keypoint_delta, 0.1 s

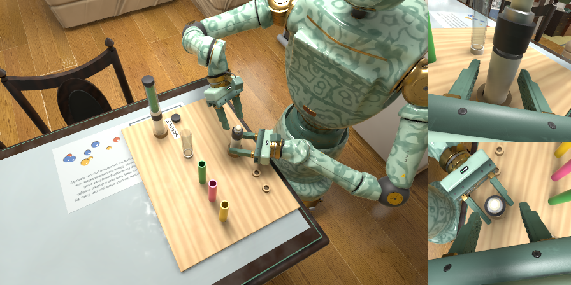R 71 675 516, 32 85 -42, -67 -12 -73, 56. L 85 784 505, -96 14 23, 24 1 97, 56. Base. Camera 1568, 2 84 54, 100 -2 0

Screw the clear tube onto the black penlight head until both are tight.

R487474493478514523498507508 L498500501499501500499501500 B500500500
